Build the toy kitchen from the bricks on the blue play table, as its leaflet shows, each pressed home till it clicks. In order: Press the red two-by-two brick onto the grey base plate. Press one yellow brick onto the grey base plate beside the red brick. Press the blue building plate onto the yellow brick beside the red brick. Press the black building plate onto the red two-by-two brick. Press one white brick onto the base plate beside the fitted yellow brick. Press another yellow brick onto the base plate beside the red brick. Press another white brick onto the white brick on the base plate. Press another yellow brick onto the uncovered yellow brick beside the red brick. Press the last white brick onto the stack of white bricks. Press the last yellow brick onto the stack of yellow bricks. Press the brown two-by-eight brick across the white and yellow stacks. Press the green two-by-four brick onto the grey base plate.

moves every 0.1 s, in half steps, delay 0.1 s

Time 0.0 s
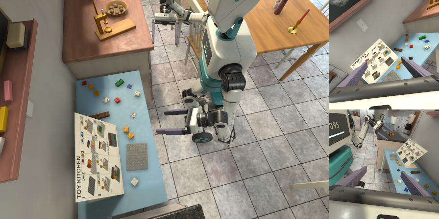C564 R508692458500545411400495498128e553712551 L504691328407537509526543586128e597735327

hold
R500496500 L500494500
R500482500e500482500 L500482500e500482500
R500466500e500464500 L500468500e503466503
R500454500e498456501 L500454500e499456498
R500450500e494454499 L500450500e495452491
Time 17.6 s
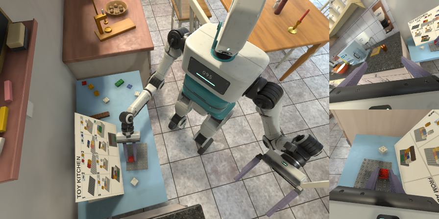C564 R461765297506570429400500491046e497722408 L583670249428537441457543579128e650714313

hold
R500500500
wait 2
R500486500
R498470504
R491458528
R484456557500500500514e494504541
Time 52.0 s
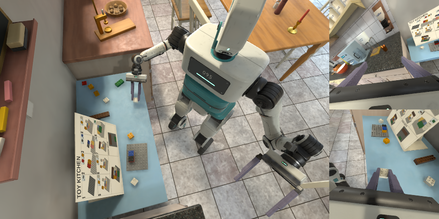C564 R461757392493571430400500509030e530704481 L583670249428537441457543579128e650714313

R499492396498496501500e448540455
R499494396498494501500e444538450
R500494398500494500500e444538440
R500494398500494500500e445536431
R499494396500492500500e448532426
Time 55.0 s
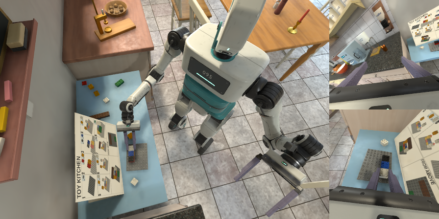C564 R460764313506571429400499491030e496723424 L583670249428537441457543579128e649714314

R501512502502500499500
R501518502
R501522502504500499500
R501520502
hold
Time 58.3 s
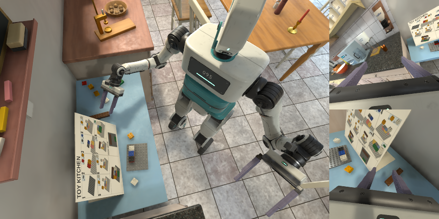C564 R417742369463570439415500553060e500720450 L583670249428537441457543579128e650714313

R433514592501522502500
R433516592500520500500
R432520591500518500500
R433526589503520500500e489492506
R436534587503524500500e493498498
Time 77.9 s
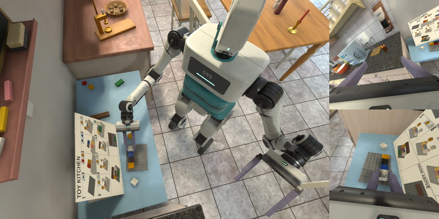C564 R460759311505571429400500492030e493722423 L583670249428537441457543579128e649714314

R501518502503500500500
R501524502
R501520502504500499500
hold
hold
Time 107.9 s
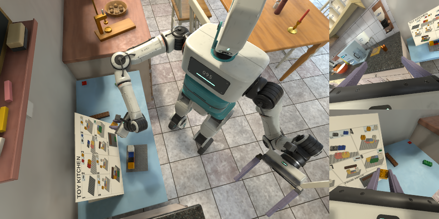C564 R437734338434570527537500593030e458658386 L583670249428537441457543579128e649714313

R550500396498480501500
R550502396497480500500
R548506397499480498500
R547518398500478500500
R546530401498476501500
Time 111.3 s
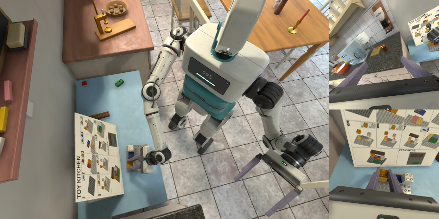C564 R460754288429571495493500600030e491674358 L583670249428537441457543579128e649714314

R500492500
hold
hold
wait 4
R500502500
R499504498500498500500
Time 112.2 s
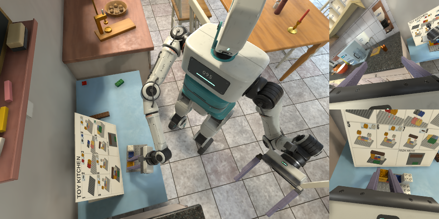C564 R460753288430571495493500600030e491673358 L583670249428537441457543579128e649714313

R499506498
R500508500
R500510500
R500512500
R501520502500500497500
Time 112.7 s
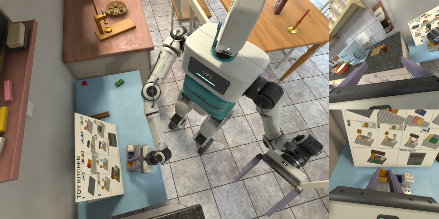C564 R460754288429571494492500600030e491674358 L583670249428537441457543579128e649714313

R501526502
hold
hold
hold
R501514502
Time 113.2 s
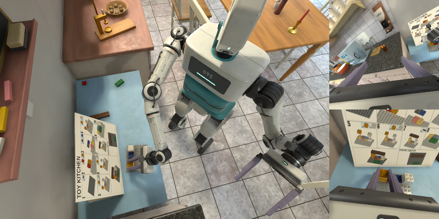C564 R460754288429570494492500600030e492674358 L583670249428536441457543579128e649714314

R501504502502500499500
R501498502
R501494502
hold
hold
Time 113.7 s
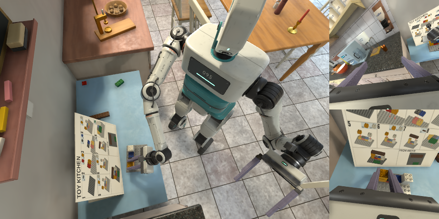C564 R460753288429571495492500600030e491674358 L583670249428537441457543579128e649714313

R500498500
hold
R500500500
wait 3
R500502500
R500504500
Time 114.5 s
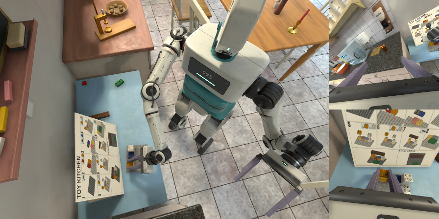C564 R460753288429571495492500600030e491673358 L583670249428537441457543579128e649714313

R499506498
R500506500
R500508500
R500512500
R500516500500500497500
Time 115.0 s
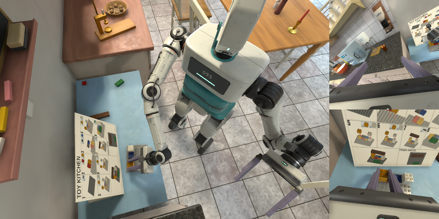C564 R460754288429571495492500600030e491674358 L583670249428537441457543579128e649714313

R500520500
R500518500
R501518502
hold
hold
R501510502
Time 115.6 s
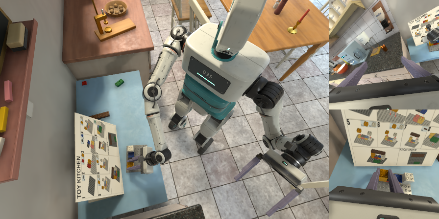C564 R460755288429571494492500600030e492675358 L583670249428536441457543579128e649714314

R501504502500500500516
R501502502
hold
hold
hold
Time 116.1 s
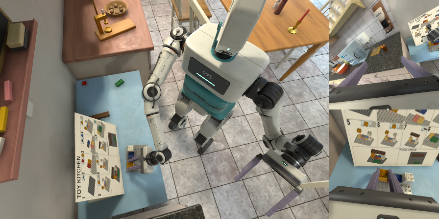C564 R460755288429570494492500600034e492675358 L583670249428537441457543579128e649714313

hold
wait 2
R500486500
R500470500
R498446504500506497500
R497426513501510494514
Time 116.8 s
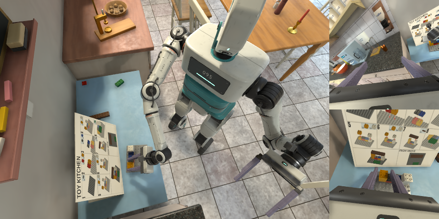C564 R460752288429571494492500600046e490673358 L583670249428537441457543579128e649714313

R495414529501514492500
R490414549501518492500e446436523
R484426569501520492500
R481442585500520490500
R478460597500518490500
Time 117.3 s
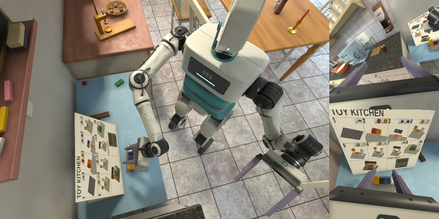C564 R458731298434575503506501600060e477658363 L583670249428537441457543579128e649714313

R476472601501516492500
R476484604502516493500
R474492605502514493500
R473496607501514494500
R469498605499514493500
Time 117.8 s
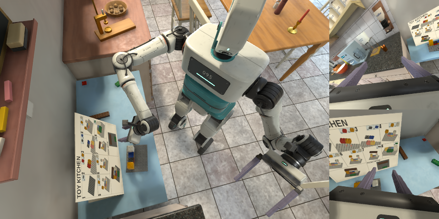C564 R452723326441580511519501598060e459651383 L583670249428537441457543579128e649714313

R462502603499514493500
R456504599499514493500
R450508594499516493500e476496594
R441510586499514493500e483494593
R431512571502496499500e491496587
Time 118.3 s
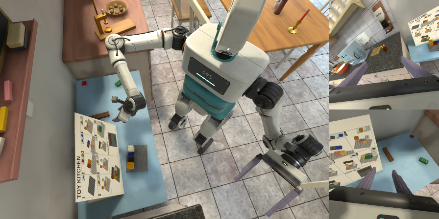C564 R441723353448584517532501595060e448650410 L583670249428537441457543579128e649714313

R423516554504476505500
R415518538502468506500
R410524526502466506500
R411538517502464509500
R414550511499464508500
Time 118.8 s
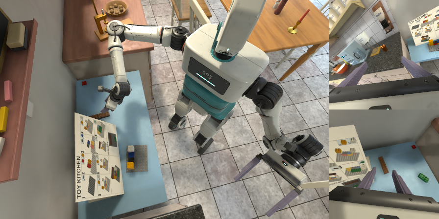C564 R419728367444583508514500599060e448651433 L583670249428537441457543579128e650714313

R427566508499464508500e507516538
R440580505499464508500
R459588500498466507500
R476590499498470507500
R490574498498478504500
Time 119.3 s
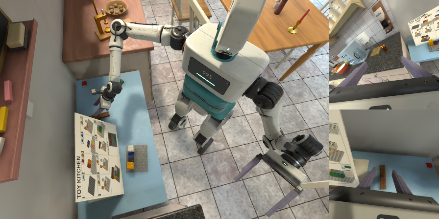C564 R401747369439578488481500598060e449657442 L583670249428537441457543579128e649714313

R496554495500484503500
R499532496498492501500
R502518499
R502508499
hold
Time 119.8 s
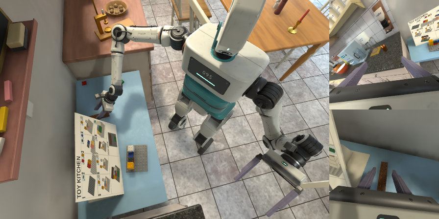C564 R399760368439577480468500595060e450662441 L583670249428537441457543579128e649714313

hold
hold
R502506499e498498491
R502514499
R502522499
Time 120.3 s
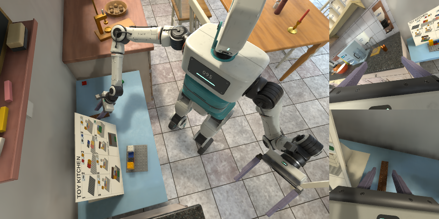C564 R400761368439577480469500595060e450662440 L583670249428537441457543579128e649714313

R502528499
R502522499
R500514500
hold
R500502500
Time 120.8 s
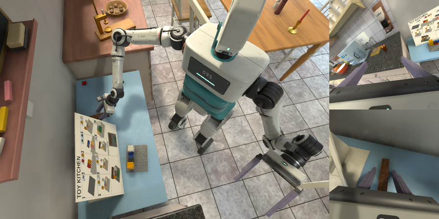C564 R400767368439577480469500595060e450665438 L583670249428537441457543579128e649714314

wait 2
R500500500500500500460
R500500500500500500460
R500500500500500500460
R500500500500500500460
R500500500500500500463
hold
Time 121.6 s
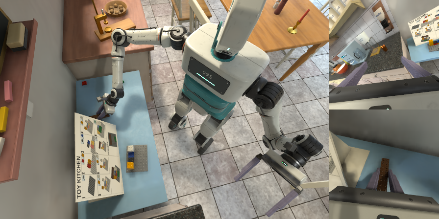C564 R400767368439577480469500595030e450665438 L583670249428537441457543579128e649714314

hold
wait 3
R500486500
R502468499
R506442501500498497500
R511420501502496493500e502456534
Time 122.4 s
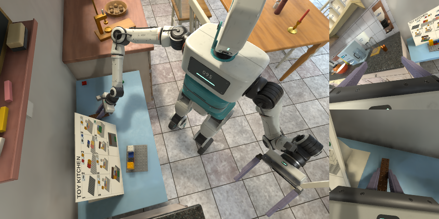C564 R400762368439577480468500595030e450664439 L583670249428537441457543579128e649714314

R526406500504496492500e504452537
R540404499505496491500e507458538
R560414498504496489500e510468538
R578428499504494489500e508478532
R592446496505494491500e507486518
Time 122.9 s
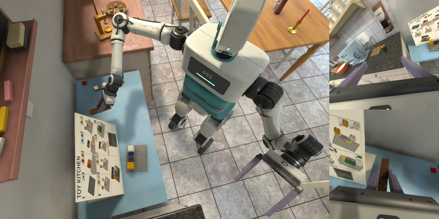C564 R411738368447582479464500593030e452653450 L583670249428537441457543579128e649714313

R599462489505494491500e502488499
R594476476504494489500e492488478
R582484462504492492500e486488460
R565490450500480497500
R552494443498468501500
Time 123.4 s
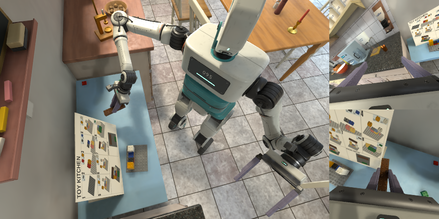C564 R434729363454586479458500591030e451649448 L583670249428537441457543579128e649714313

R545496435498462504500
R541496426497462505500
R538500416495462504500e491496448
R535502410495462504500e492494439
R534504401495464504500e493500434
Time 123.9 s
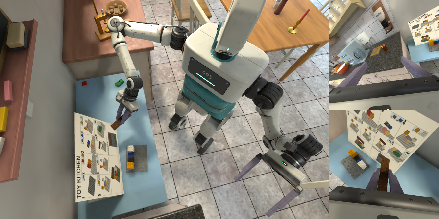C564 R447728341462584462428499570030e448649436 L583670249428537441457543579128e650714313

R531506395494464502500e496502428
R528510398494462502500e500502433
R526516405494462502500e502508442
R525522416494462502500e504512448
R522522426493462501500e504510461
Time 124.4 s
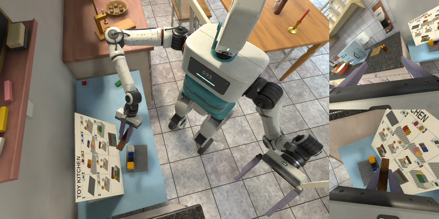C564 R455731314476582447409499541030e447649418 L583670249428537441457543579128e650714313

R519530441493462501500e506512467
R517534451493462501500
R514540463493462501500
R511542473494464499500
R509544485496470501500
